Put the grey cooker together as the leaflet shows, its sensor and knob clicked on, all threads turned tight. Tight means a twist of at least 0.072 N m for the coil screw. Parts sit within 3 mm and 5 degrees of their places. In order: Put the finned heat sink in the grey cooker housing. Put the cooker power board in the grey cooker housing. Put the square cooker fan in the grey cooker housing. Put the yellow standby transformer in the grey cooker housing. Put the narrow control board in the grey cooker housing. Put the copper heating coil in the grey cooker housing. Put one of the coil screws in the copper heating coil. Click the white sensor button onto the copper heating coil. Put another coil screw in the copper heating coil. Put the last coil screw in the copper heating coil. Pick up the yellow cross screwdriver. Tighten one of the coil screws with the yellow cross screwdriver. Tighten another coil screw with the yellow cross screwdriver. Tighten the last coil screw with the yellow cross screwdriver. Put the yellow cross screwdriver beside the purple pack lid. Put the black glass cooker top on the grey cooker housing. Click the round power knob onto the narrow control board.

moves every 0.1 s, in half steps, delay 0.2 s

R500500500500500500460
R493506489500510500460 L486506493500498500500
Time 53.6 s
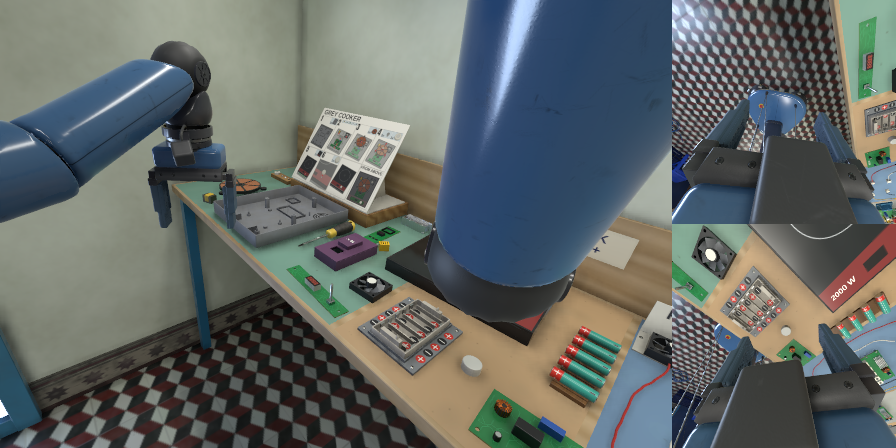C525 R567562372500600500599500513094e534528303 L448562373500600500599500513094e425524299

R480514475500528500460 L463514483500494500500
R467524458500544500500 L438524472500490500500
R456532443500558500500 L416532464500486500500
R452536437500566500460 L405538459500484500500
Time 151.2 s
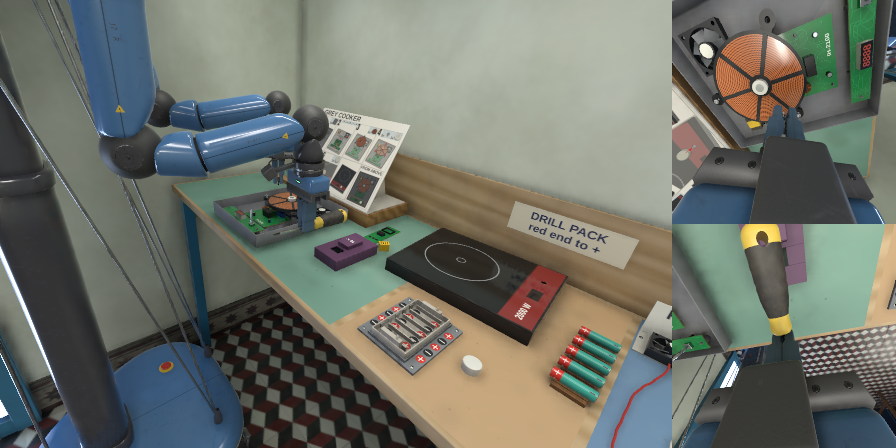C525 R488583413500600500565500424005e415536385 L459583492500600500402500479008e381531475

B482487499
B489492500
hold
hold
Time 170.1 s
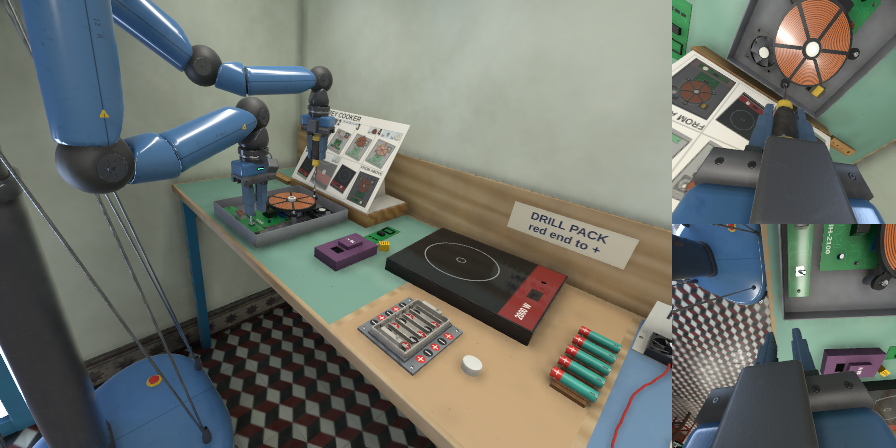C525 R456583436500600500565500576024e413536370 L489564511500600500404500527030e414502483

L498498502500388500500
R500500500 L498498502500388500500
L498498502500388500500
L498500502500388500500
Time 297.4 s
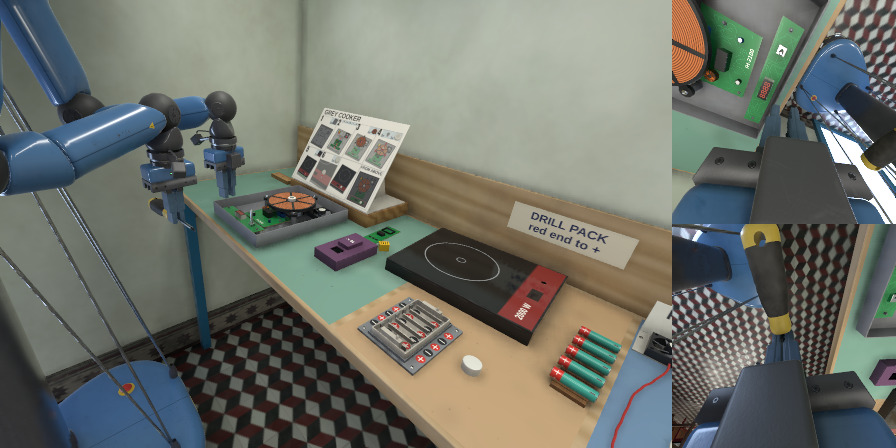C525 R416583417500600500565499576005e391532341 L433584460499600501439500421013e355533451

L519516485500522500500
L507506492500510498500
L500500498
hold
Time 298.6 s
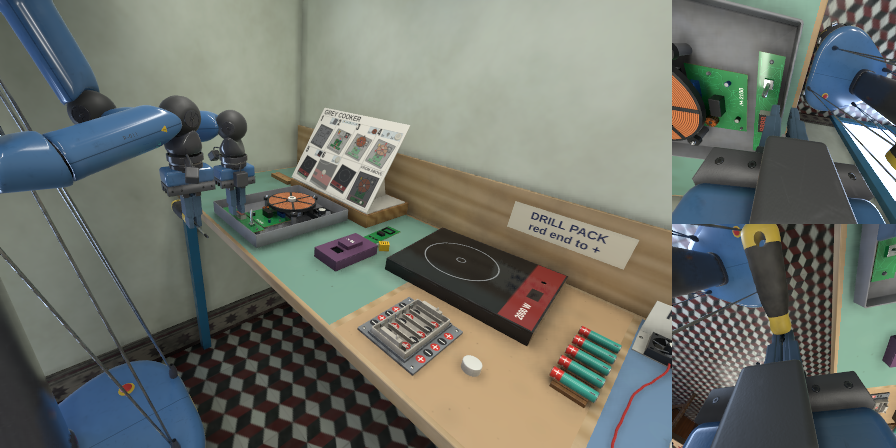C525 R433583411499600500581500558005e385533348 L438595456500600500425500433013e359531451

R607500493498552498500 L500528500
R599500521498558500500 L500522498500500500486
R589498552500562500500
R581498578500566498500 L500502500
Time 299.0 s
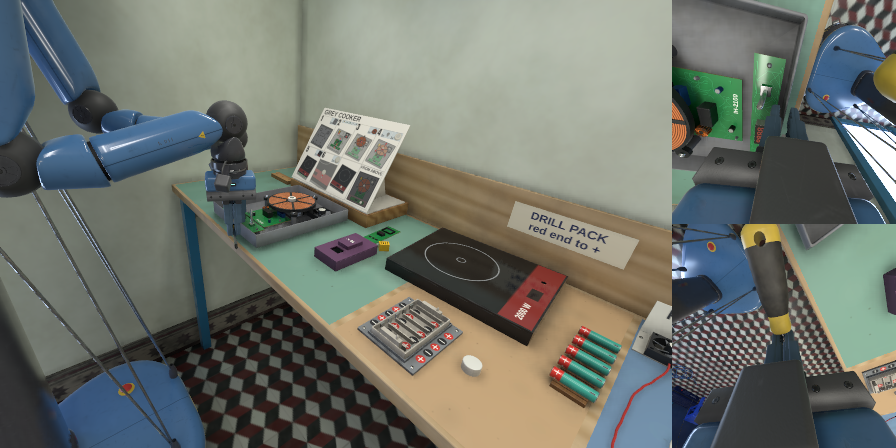C525 R456583409499600500597501523005e393536363 L438601456500600500426500433013e359531451

R576498591500568498500
R574498593500570498500 L498500500
R574498593500570500500 L492500493
R574498593502568500500 L483500487
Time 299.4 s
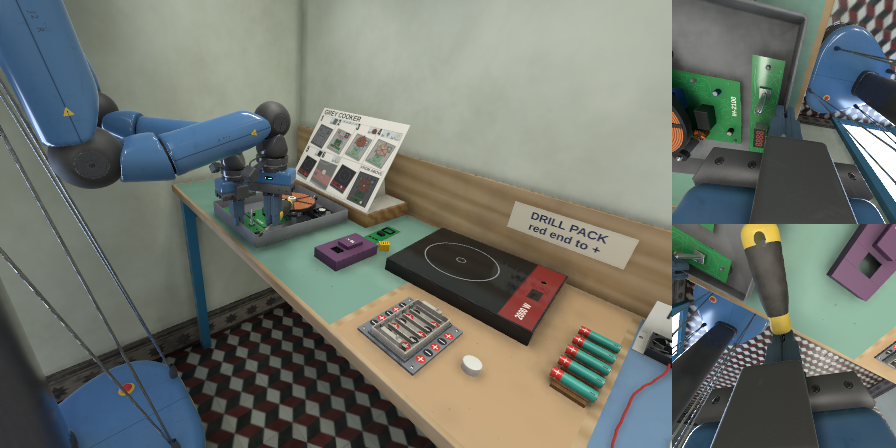C525 R476583430500600499594500465005e413535378 L438602456500600500425500434003e359531451

R572502589502566498500 L477500480
R566512583502558496500 L475500480
R556530566504538494500 L477500482
R543548545506520494500 L479500483
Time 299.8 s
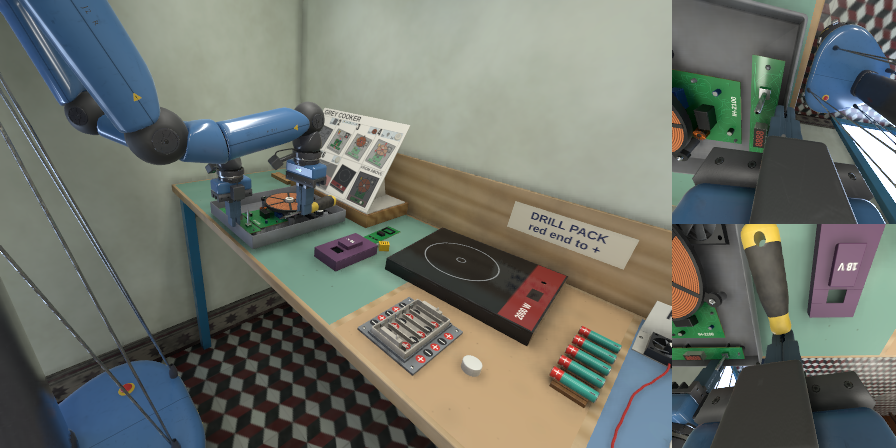C525 R491586450500600500569500428005e430527394 L435602453500600500425501434003e356532450

R530552528506508494500 L483500485
R523542518504502494500 L487500487
R511524509 L491500491
L492500495
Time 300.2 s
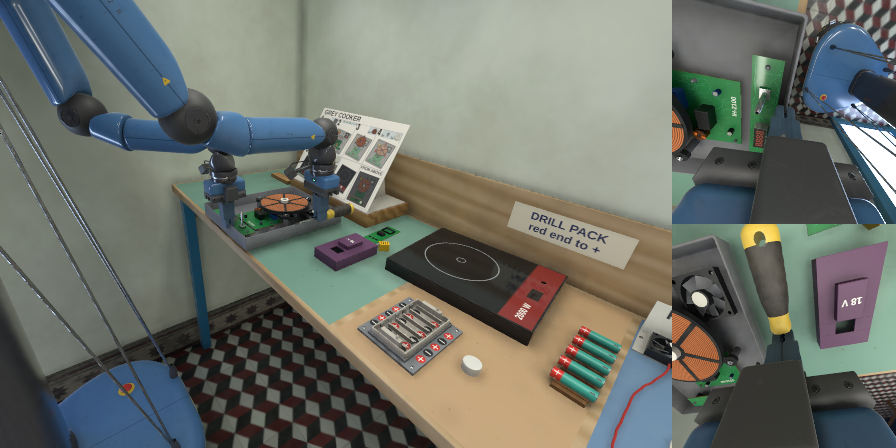C525 R498595456503600502564500423005e437521401 L433601451500600500425501434003e353533449

hold
hold
R498498498
R498502498 L494500496498498502511
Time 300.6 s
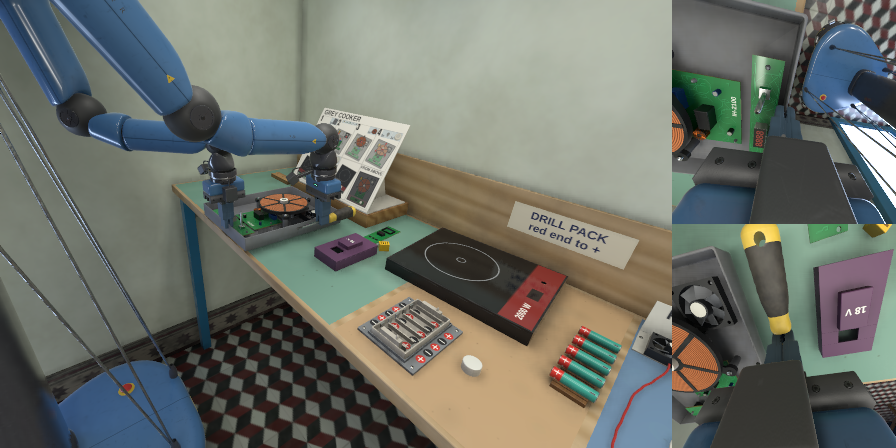C525 R498596456504600503565500424005e438521402 L433601451500600500425501434003e353533449

R500522500502500498500 L494500498
R502542502 L496500500
R500546502 L498500500500500500500
R502542502 L502496500
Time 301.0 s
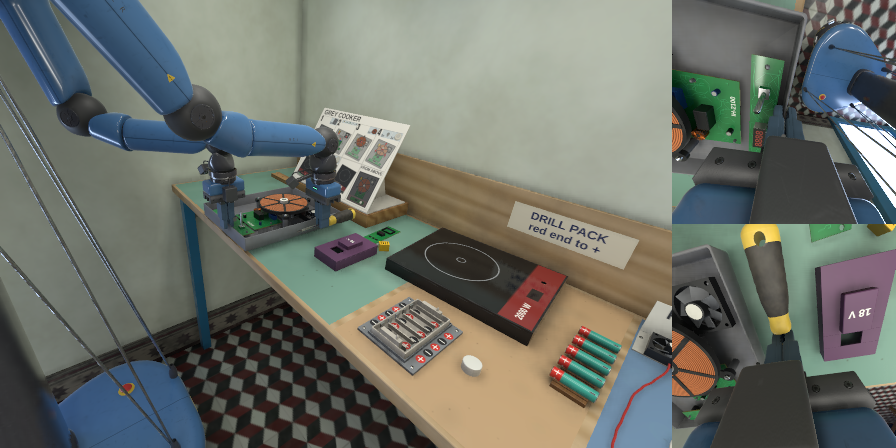C525 R498601456504600503565500424005e439520403 L432602451500600500425500433014e353533449

R502534502502498500500 L500476502
R502522502 L500456502
R500510502 L500444500
L498442498
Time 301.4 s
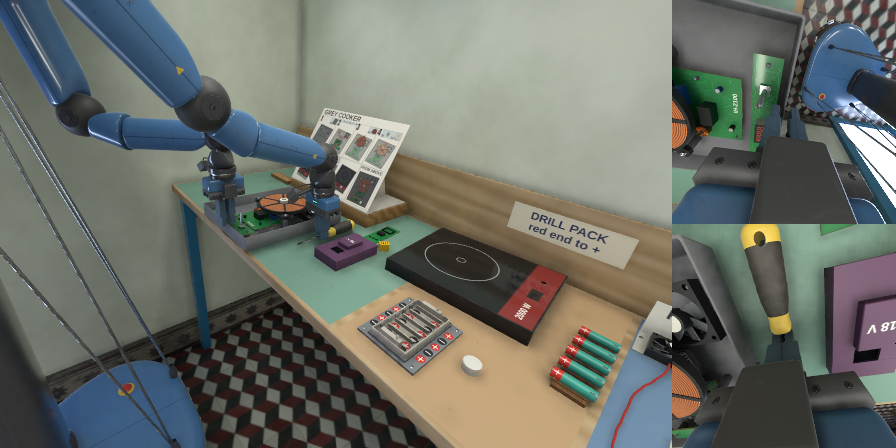C525 R499609457504600504565501424005e442516406 L432595451500600500425500434014e352533449

L498448500
L500458500
R500500500 L502470500
L500480500
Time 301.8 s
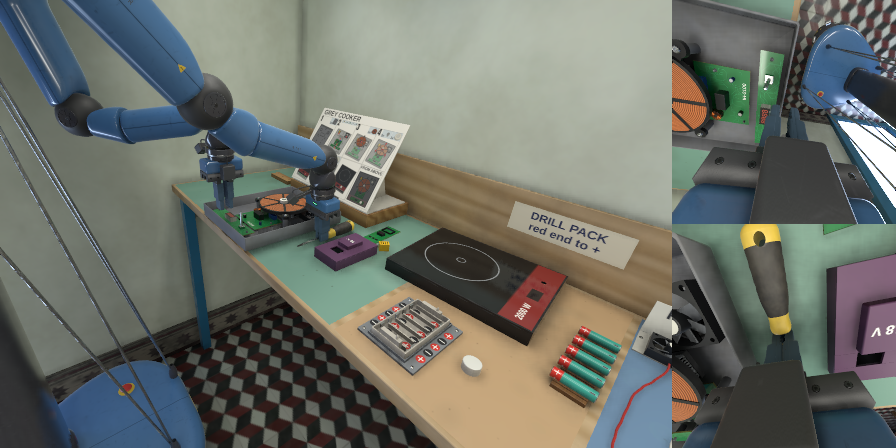C525 R498609457504600504565501424005e443516406 L432584451500600500425500434014e353533449

L500490500
hold
hold
R500500500500500500513 L499500510500482502540
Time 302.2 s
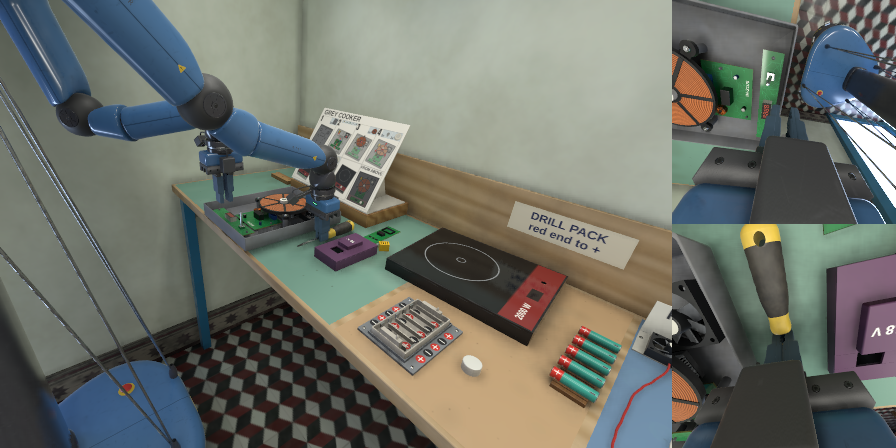C525 R498609457504600504565501424005e443516406 L432583451500600500425500434014e353533449

L500500522500460500540
L500500530500444500540
R500496500500498500500 L500500536500434500540
R498470498498488500500 L499498538500430500528
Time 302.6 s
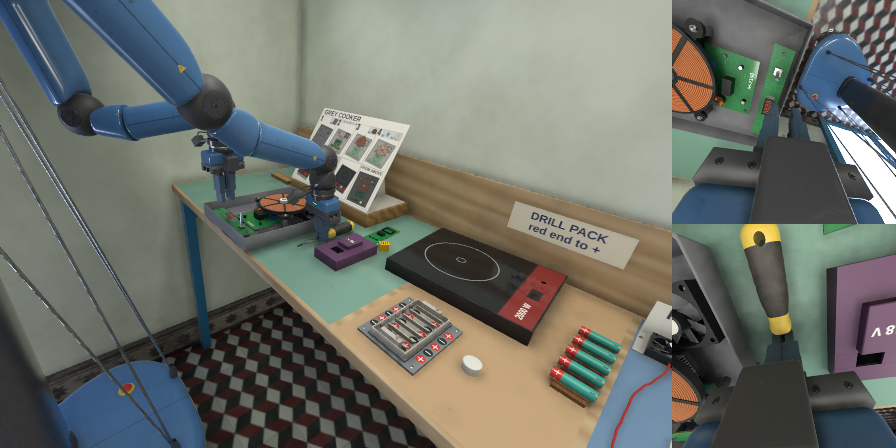C525 R498609457504600504565501424009e442516406 L432583455500600500445500416032e353533450

R496438496496476502540 L499498538500430500500
R494410494496464504540 L499500538500430500500
R493398489494454504528 L499500538502428500500
R495412484494446502500 L499498538502428500500
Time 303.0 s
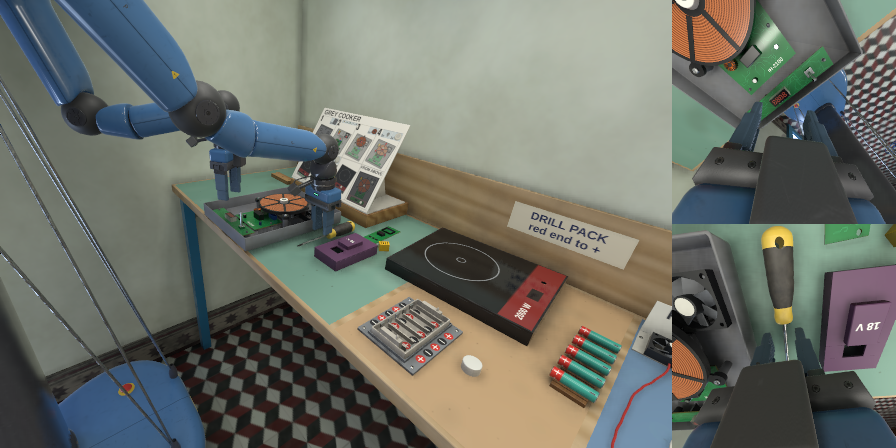C525 R498597456502600503577500436047e439520402 L432583464500600499496499400060e354533452

R498438478496440502500 L499498538500430500500
R500468472496434502500 L499500540500430500500
R500488468498430502500 L499500538502428500500
R502496466498430502500 L499500538502430500500
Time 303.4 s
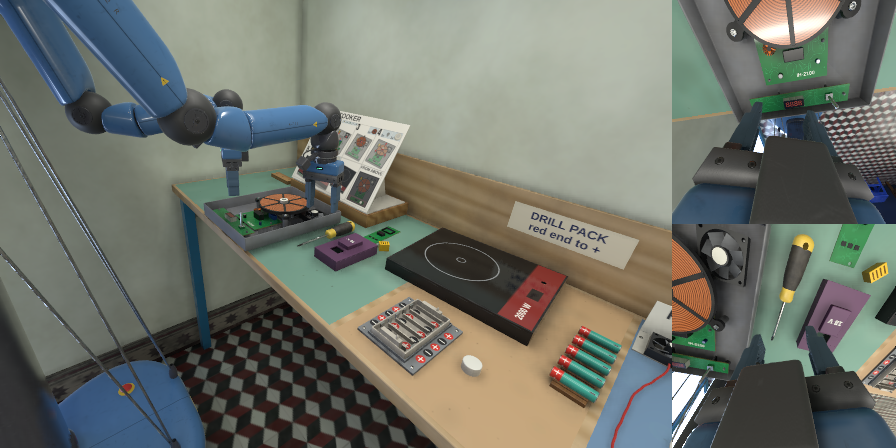C525 R497583450501600500598499483060e436523399 L432583473500600499554500416060e355532455

R502500464498430500500 L499500538500430500500
R502500464500430500500 L499500538500428500500
R502498466500432500500 L499498538502428500500
R502500468500438500500 L499500538502430500500
